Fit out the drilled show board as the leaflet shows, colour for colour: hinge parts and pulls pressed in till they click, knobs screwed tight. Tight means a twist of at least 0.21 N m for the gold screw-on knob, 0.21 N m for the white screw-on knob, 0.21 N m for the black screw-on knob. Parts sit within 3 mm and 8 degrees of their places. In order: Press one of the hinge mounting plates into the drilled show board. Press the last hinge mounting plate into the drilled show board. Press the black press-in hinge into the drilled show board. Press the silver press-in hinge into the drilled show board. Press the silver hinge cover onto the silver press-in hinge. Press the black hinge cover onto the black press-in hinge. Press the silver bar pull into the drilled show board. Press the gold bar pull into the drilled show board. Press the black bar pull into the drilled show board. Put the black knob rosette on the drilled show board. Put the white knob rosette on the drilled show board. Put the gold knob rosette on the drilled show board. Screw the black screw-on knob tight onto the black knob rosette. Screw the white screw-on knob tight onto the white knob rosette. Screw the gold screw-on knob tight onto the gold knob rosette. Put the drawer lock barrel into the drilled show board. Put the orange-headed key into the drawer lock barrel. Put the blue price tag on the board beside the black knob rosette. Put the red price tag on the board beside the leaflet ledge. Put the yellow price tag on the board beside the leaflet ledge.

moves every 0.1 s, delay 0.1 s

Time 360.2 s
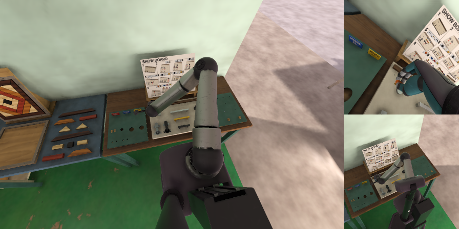C562 R470696364499600505479495598000t515537624i524552625m505551625r490543555l478542551e542585347 E488560

R528518509
R516511505
hold
hold
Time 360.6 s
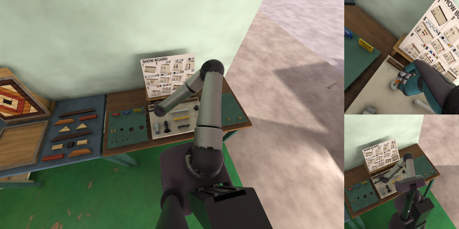C562 R477701367499600505479495598000t515537624i524552625m505551625r490543555l478542551e547588347 E488560

hold
hold
R501500501499498498500
R500501501497496497500
R500502502496496496500
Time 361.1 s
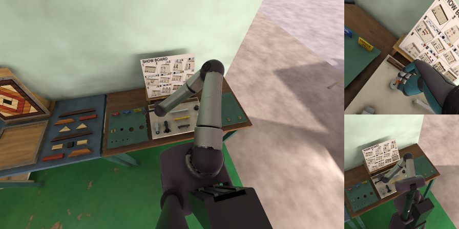C562 R477701367501600504477496597000t515537624i524552625m505551625r490543555l478542551e547587347 E488560

R500503501497496497500
R500504501
R500504500
R501504499
